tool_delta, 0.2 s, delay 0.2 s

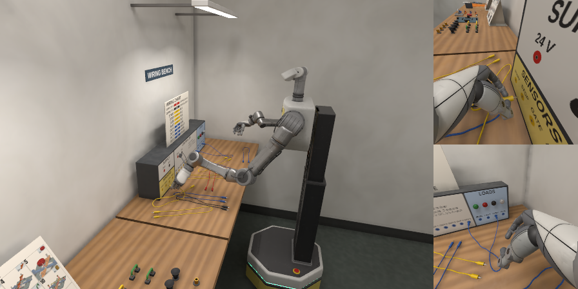R 179 749 2107, -46 80 -39, -65 0 76, 12, tips 16 31 122, 18 71 124, 7 47 80, -11 44 71. L -260 879 1474, -53 81 25, 20 -17 96, 1, tips 18 -38 122, 19 -61 124, 7 -49 68, -11 -46 61. Base. Camera 932, 1 37 93, 100 -2 0

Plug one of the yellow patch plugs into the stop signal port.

R500500500500500500501t500499500i500500500m500500500r500500500 L509501506501497498499t499495499i501505498m500500500r500500500 B500500500
